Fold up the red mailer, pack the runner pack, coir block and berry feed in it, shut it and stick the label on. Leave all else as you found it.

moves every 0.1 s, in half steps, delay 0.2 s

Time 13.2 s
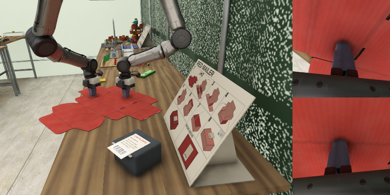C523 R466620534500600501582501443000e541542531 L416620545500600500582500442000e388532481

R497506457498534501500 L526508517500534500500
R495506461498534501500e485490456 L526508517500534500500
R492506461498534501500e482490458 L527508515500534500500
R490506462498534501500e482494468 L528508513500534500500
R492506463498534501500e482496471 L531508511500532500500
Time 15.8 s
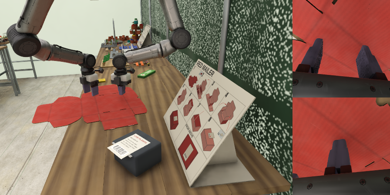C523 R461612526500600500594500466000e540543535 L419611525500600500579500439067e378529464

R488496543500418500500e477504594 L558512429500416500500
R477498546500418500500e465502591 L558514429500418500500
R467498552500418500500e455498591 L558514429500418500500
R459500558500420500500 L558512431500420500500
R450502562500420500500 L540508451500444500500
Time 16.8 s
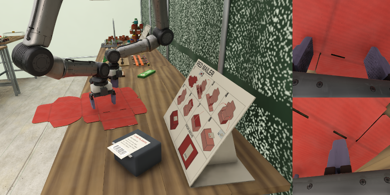C523 R447611552500600500544500590000e520542581 L440615496500600500589500545094e400540431

R418516516500418500500
R414520507500420500500
R439514500500444500500
R473506498
hold
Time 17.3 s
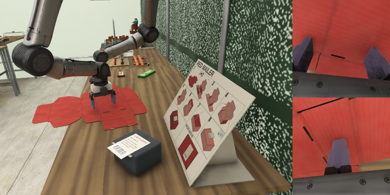C523 R428614560500600500473500596000e498539590 L440615497500600500589500545094e400540431

hold
R502516499 L499516498
R502532499e494502492 L499532498
R503534498 L503534498
R500522500 L503522500
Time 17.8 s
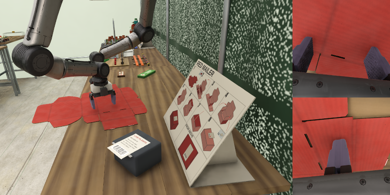C523 R425616560500600500463500593000e494538589 L440616496500600500589500545094e400540432

R500510500 L500512500
hold
hold
R510506503500506500500 L494508502500506500500
R521506507500514500500 L488508501500514500500
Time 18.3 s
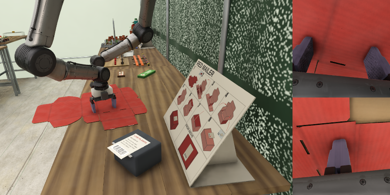C523 R425620559500600500463500593000e493539588 L441620496500600500589500545094e402540432

R536508513500524500500 L480508503500524500500
R547508514500530500500 L474508505500530500500
R554508514499532498500 L468508508500534500500
R557508511499532498500 L467508510500536500500e463488524
R556508509499534498500 L469508512500536500500
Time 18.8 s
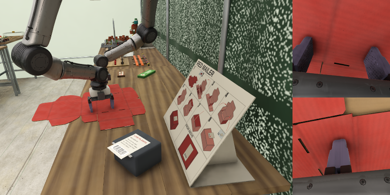C523 R431620561499600500479500598000e499539588 L437620497500600500595500530093e399539434

R557508508500534497500 L468508515500536500500
R558508505500534497500 L468508518500534500500
R558508503500534500500 L468508520500534500500
R557508501499536498500 L467508523500534500500
R557508498499534498500 L470508524500536500500
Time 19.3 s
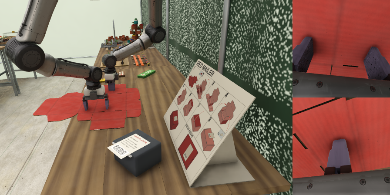C523 R442620563500600500508500600000e511540588 L430620500500600500600500501094e391536439

R555508495499534498500 L471508525500536500500
R552508492500534497500 L474508528500534500500
R549508492500532497500 L477508529500532500500
R545508490499528498500e535498490 L481508528500530500500
R541508488499526498500e532496492 L484508525500526500500
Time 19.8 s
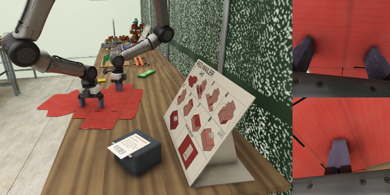C523 R454620563500600500537500593000e524540586 L423620506500600500596500472094e384534446

R539508487499524498500 L484508525500524500500
R537508486499524498500 L487508526500524500500e487492536
R536508487500522500500 L489508524500524500500
R530508489500518500500 L492508522500520500500
R524508491499514498500 L495508517500514500500
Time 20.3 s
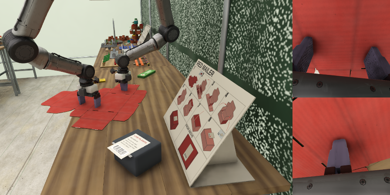C523 R461620560500600500556500583000e531539583 L419620511500600500587500451094e381531453

R518508494
hold
R509508495500502500500
hold
hold
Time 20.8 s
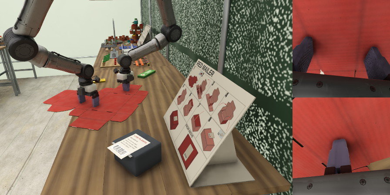C523 R464620560500600500562500578000e535539581 L417620514500600500583500445094e379530457

R508484497 L508492497500496500500
R501464502500498497500 L514478492500488500500
R464466528502486499500 L529480475500468500500
R422484553500472500500 L533494464500456500500
R400496566500464500500 L525502470500466500500
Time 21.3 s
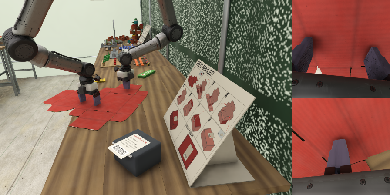C523 R464616560501600500561500579000e536538582 L420618513500600500586500450094e379530455

R401502565500462500500
R416514558500468500500
R436522545500476500500
R469520522
R489508506 L503502498
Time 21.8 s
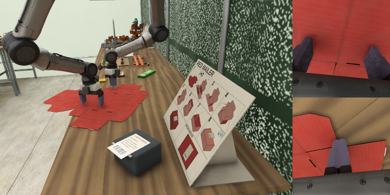C523 R441617575501600500536500593000e517539590 L423617509500600500595500468094e383533449

hold
hold
hold
Le514508486
R501502502500498500500 Le534520468
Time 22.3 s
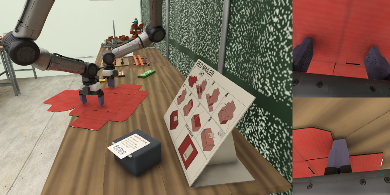C523 R439618577501600500533500594000e512539591 L424618508500600500595500467094e383533449

Le548526457
Le552526459
Le554524462
Le557522465
Le559522469
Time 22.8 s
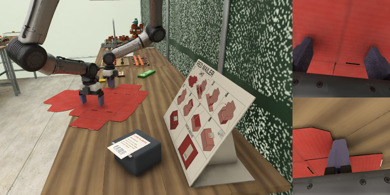C523 R439619577501600500532500595000e512539591 L424618508500600500594500467094e391537442

Le562520472
Le564518475
Le547512486
hold
R499500498
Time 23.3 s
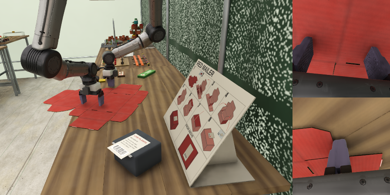C523 R439618577501600500532500595000e512539591 L424618508500600500594500467094e406542434

hold
hold
L500510500
L500518500
L501520502
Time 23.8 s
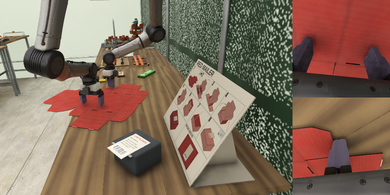C523 R439619577501600500532500595000e512539591 L424618508500600500595500467094e409543433

L501518502
L500512500
hold
hold
R500508503 L500516497
R500516503 L499520496
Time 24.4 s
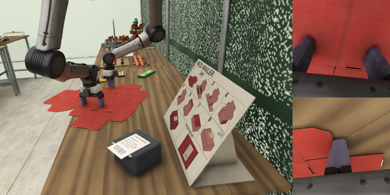C523 R439619577500600500532500595000e512539591 L424620508500600500595500467094e409543434

R501514502 L499522496
hold
R500500497
R498498491
R496498488
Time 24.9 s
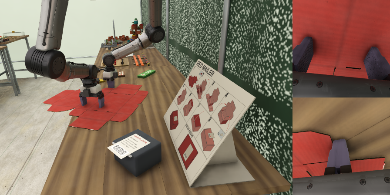C523 R439621577500600500532500595000e511539590 L424620508500600500595500467094e409543434

R496500488
R497500487498500501500
R497496487
R496486485
R496474485e503494510
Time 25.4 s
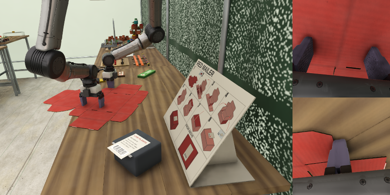C523 R438621576501600501532499595000e510540589 L424620508500600500595500467094e409543434

R495468481
R493468478
R492466473
R488462466
R483462450
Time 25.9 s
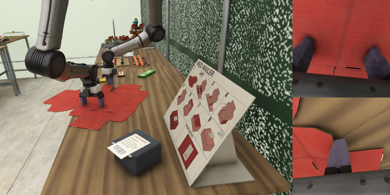C523 R438614575501600501532498595000e511538591 L424620508500600500595500467094e409543434

R478468433
R474482419
R473500414
R477508429
R479518435
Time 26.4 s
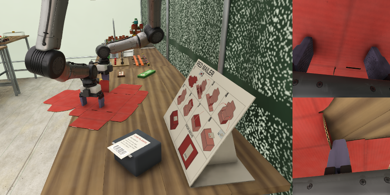C523 R433606561500600500532500595000e509540588 L424620508500600500595500467094e409543434

R480534439
R484544447
R487546461
R494538477
R498524491
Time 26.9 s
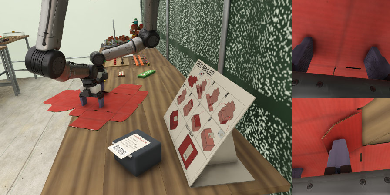C523 R428614546500600500532500595000e501545576 L424620508500600500595500467094e409543434

R500508497
hold
R501496502e498498507
R501476494e500498510
R503454488500498500500
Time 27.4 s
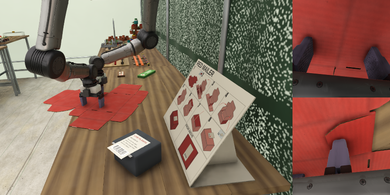C523 R427618544500600500532500595000e499546572 L424620508500600500595500467094e409543434

R524452481500482500500
R551462480500462500500
R579478481500442500500
R595486479500430500500
R604492474502424499500
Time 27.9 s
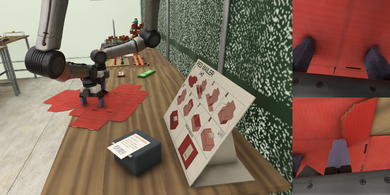C523 R433608540499600500515500599000e503545576 L424620508500600500595500467094e409544434

R603494470502424499500
R603500460499424498500e532484534
R604506451499424498500e524488524
R602510442500424500500e519494511
R599512432500426500500e513500494
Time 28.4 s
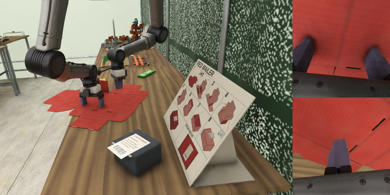C523 R459607531500600500450500587000e515541587 L424620508500600500595500467094e409544434

R582514417500438500500e501512472
R564518404500450500500
R548520393499458498500
R540524395499464498500
R525534419500476500500
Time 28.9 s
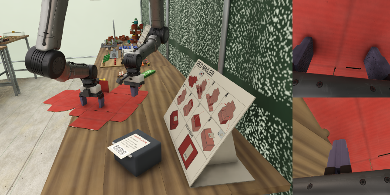C523 R480611511499600500411499546000e517542583 L424620508500600500595500467094e409543434

R517544451500488500500
R508532478
hold
R501500502
hold
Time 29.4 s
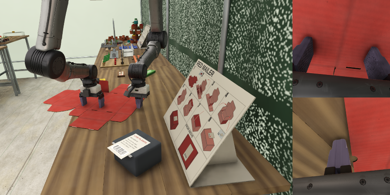C523 R485619495500600500405500532000e514547568 L424620508500600500595500467094e409543434

hold
hold
R501510502 L501522494
R500518500 L503522490
R500514500
hold
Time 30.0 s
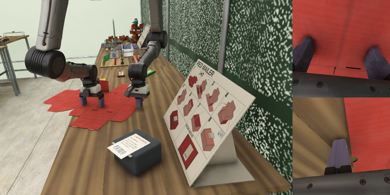C523 R485619495500600500405500532000e514547568 L424620508500600500595500467094e409543434

R497500500
R491500502
R488500504
R488500504
hold
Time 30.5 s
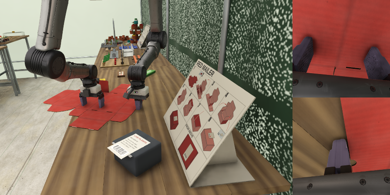C523 R484621496500600500405500532000e513547567 L424620508500600501595500467094e409543434

R491498502501500502500
R490486503502500503500
R488474504503500508500
R484466505505500516500e499498511
R479464506508500527500
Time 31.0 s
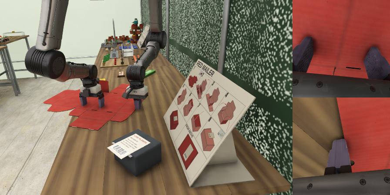C523 R483620496501600500405501532000e512547568 L424620508500600501595500467094e409543434

R467458510514500540500
R456452515516500549500
R438458521511500537500
R423470525506502518500
R411490529e451498516
